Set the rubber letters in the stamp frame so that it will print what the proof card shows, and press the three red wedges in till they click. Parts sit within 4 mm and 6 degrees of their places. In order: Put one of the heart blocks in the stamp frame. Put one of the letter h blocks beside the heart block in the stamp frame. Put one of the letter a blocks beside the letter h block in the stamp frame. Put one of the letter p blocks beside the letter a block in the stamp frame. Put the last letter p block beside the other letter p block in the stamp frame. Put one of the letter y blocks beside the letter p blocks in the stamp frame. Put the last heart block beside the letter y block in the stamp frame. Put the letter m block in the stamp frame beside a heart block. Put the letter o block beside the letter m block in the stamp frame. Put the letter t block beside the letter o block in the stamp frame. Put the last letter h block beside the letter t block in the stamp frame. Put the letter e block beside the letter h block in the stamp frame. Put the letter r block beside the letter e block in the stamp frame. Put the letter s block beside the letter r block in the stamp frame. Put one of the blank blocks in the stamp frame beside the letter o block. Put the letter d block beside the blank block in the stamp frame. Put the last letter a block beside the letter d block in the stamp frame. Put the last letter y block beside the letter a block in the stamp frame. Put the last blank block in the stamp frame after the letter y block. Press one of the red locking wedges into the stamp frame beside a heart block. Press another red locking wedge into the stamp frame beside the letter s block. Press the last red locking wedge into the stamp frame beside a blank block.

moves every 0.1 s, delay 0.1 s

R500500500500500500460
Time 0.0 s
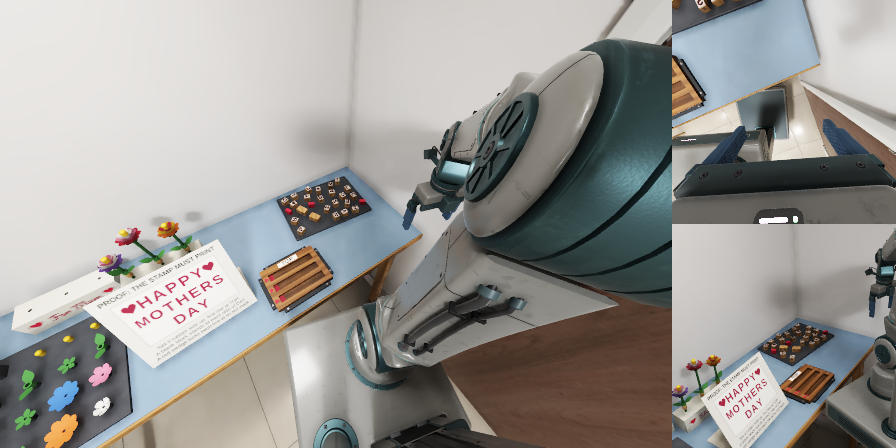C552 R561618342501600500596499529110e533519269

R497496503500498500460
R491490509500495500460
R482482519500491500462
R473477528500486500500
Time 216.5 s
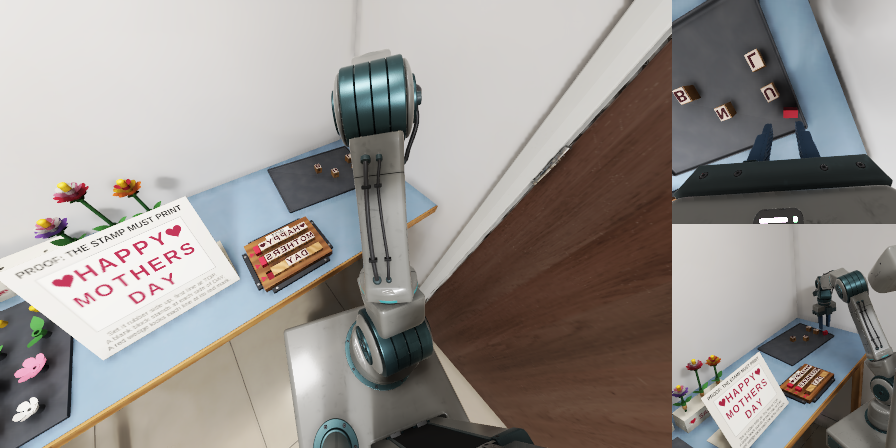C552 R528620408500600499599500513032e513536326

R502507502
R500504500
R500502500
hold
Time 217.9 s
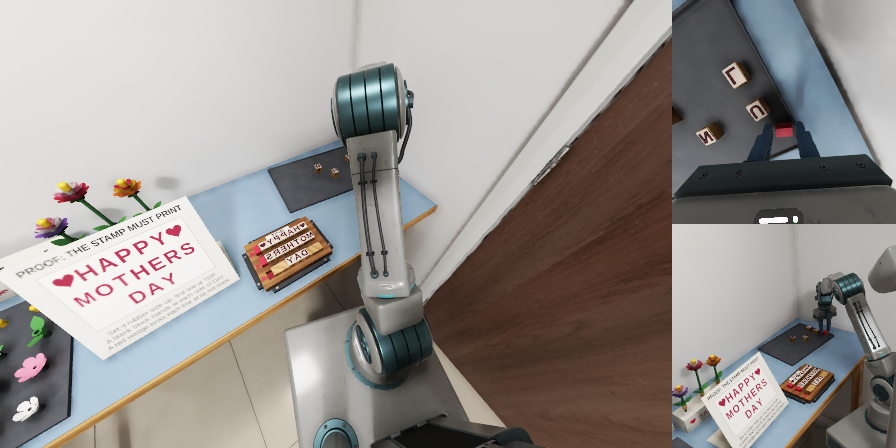C552 R528629410500600500599500510032e513539329

hold
R500500500500500500468
hold
hold
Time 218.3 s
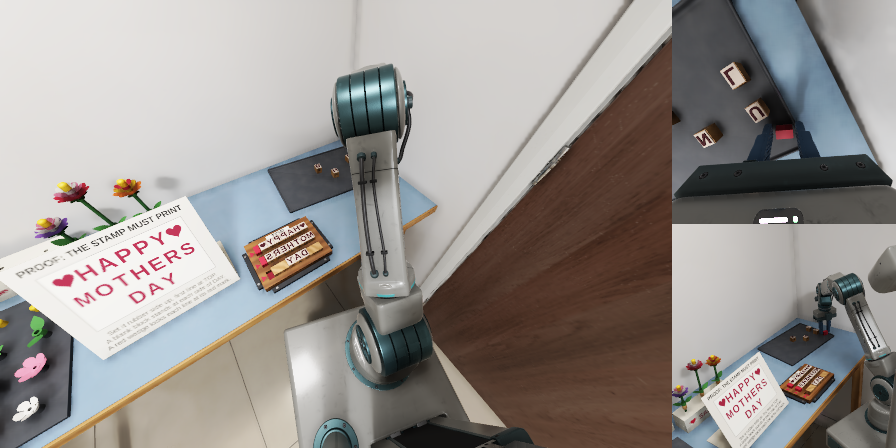C552 R528629410500600500599500510023e513539330

hold
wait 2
R500493500
R500486500
R501479500
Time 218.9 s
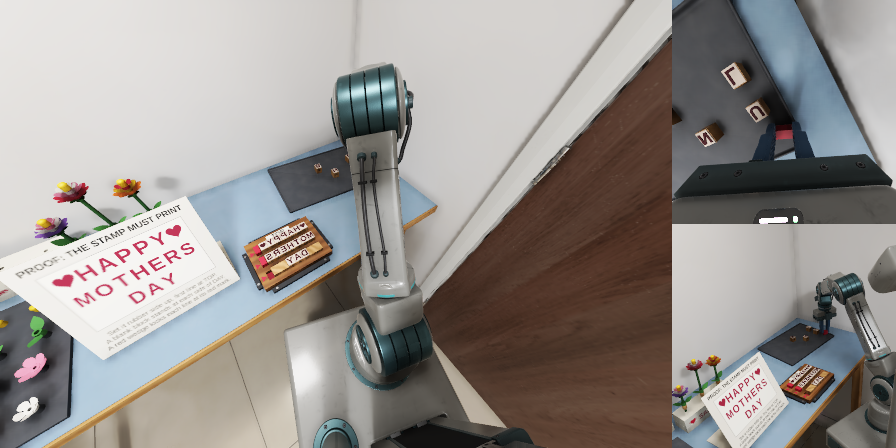C552 R528627410500600500599500510023e513538329

R500476499500499500500
R495477493500495500500
R489481484500491500500
R480489471500483500500
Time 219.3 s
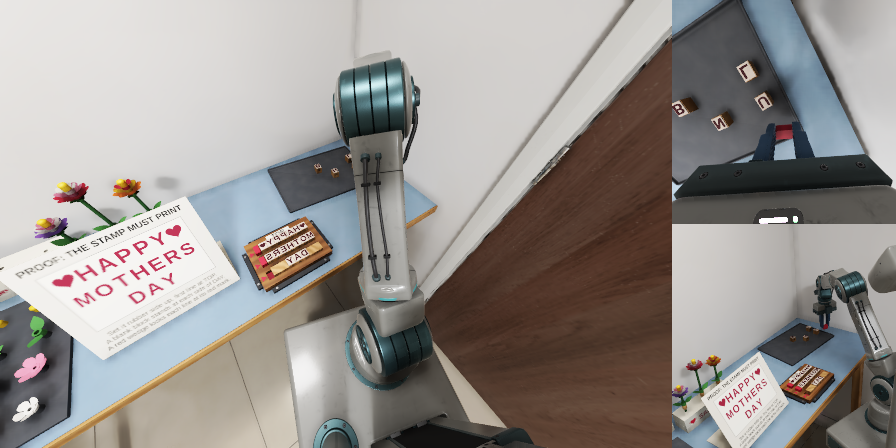C552 R526618407500600500599500516023e513534324

R473495459500477500500
R465499449500471500500
R462499444499467500500
R460500441499465500500
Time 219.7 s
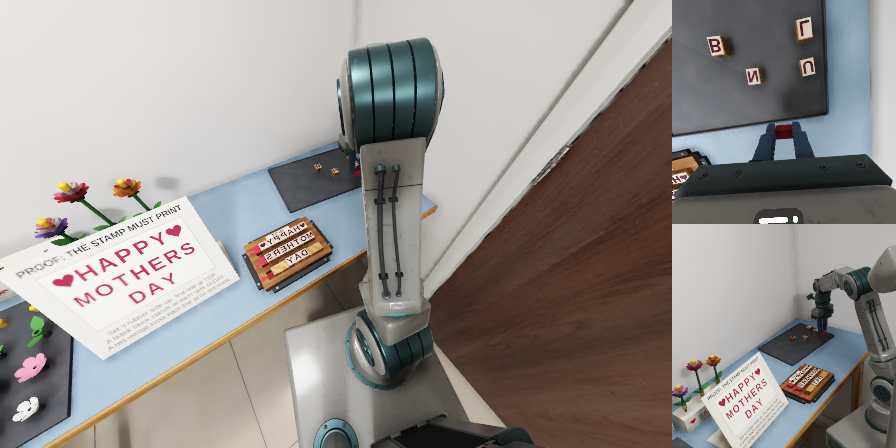C552 R513617388500600500586500552023e515526307

R460500441499466500500
R460500441500466500500
R460499441500466500500
R460499441500466500500
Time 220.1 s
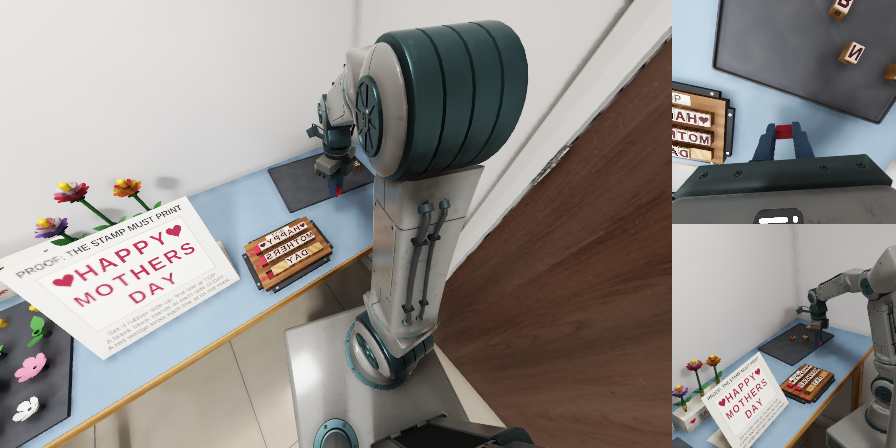C552 R497617365500600501552500586023e520520288

R460499441499466500500
R461500441499466500500
R460500441499466500500
R460500441499466500500
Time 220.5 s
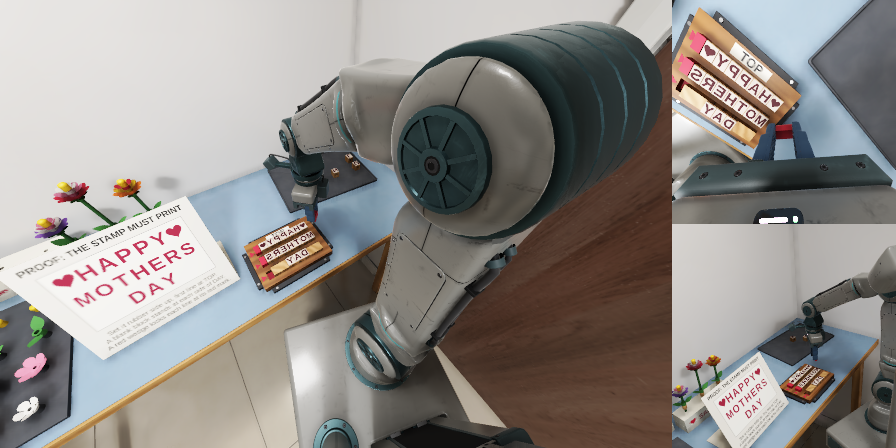C552 R481617341500600501506499600023e526519276

R460500442499466500500
R461500443499466501500
R463500446499468501500
R469502455499474501500
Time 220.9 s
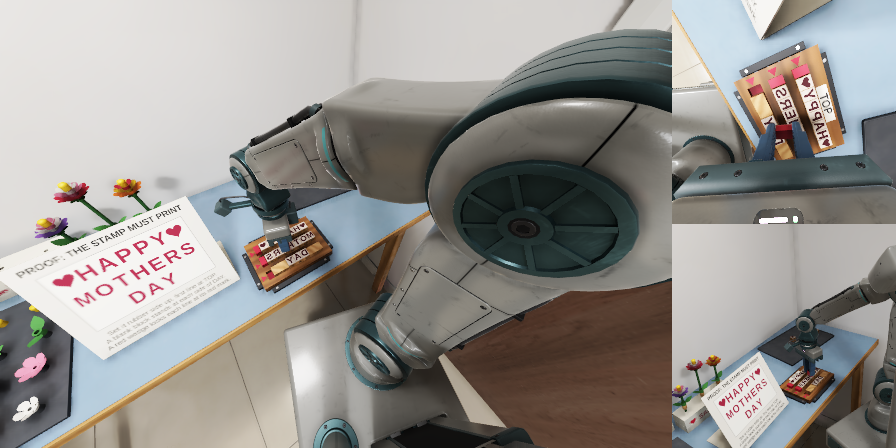C552 R466617318500600501460500592023e528519271

R477504467499482500500
R487509481499489500500
R493513492
R498514498
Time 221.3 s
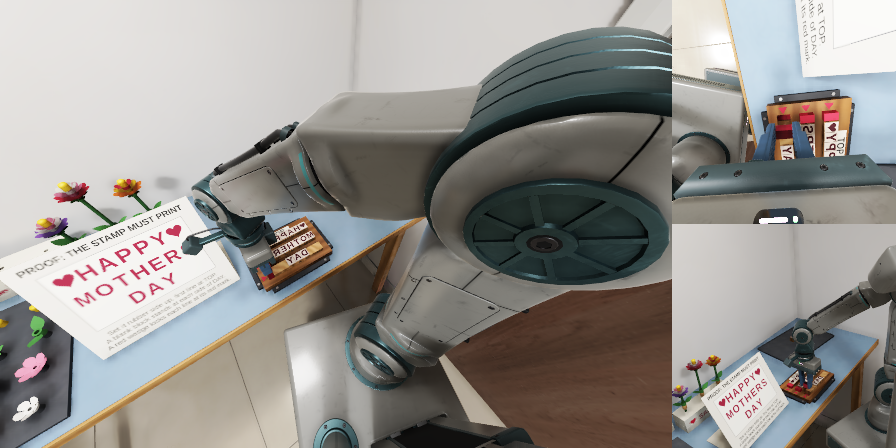C552 R459620309500600500444500583023e526519272

R499512499500500501500
R500509500
R500505500
R500502501
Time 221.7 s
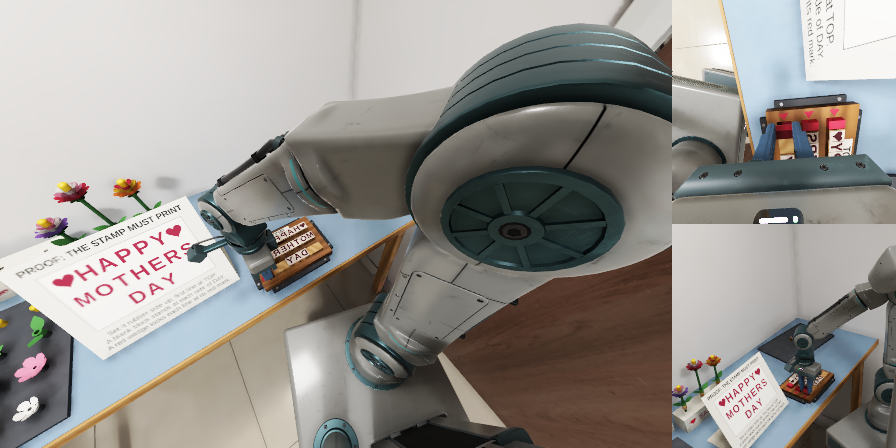C552 R459624308500600500443500582023e525519273

hold
R500500500
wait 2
R500502500
R500505500
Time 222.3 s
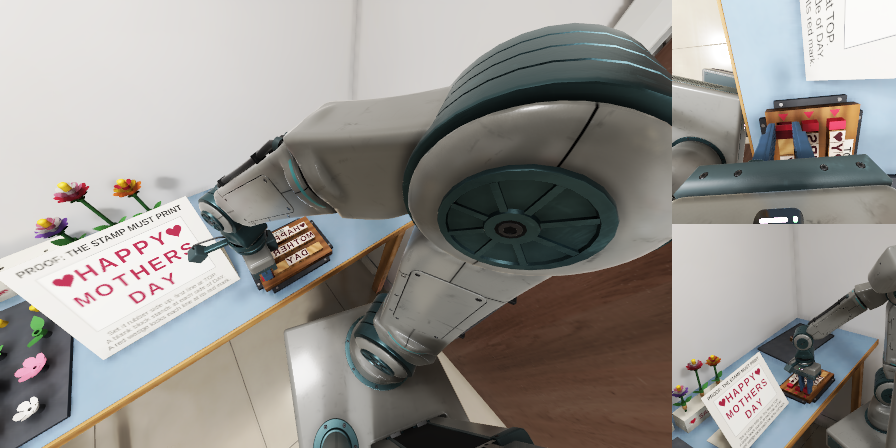C552 R459624308500600500444500583023e524519273

R501508500
R501509500
R501509500
R500508500
